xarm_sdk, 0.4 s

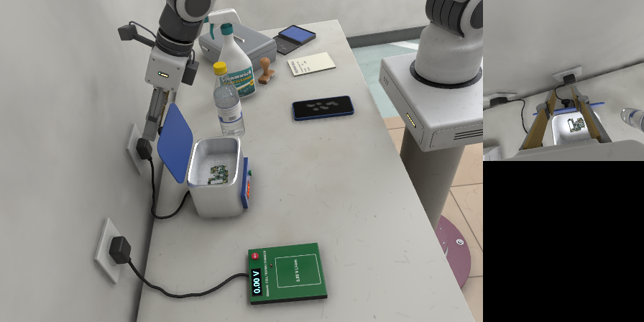R 728 198 216, 48 1 -88, -14 -99 -9, 38. Camera 526 820 679, 5 -72 -70, -99 8 -15
arm.set_servo_cartesian([728.3, 198.3, 216.1, -174.3, -28.3, -10.7])
arm.set_gripper_position(222)

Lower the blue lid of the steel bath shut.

arm.set_servo_cartesian([693.2, 203.5, 211.3, -174.3, -28.3, -10.7])
